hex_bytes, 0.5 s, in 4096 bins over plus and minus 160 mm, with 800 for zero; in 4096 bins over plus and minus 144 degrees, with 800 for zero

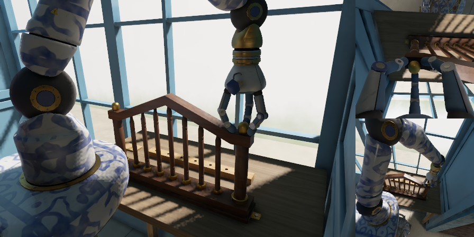R 148 222 540, 0 100 0, -51 0 86, 33, tips 0 -25 146, 21 12 146, -21 12 146. Base. Camera 473, -1 34 94, 100 4 0

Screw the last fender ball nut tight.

7FF8027F980080080FE4180088E80078D7BF8018757C0801800800800
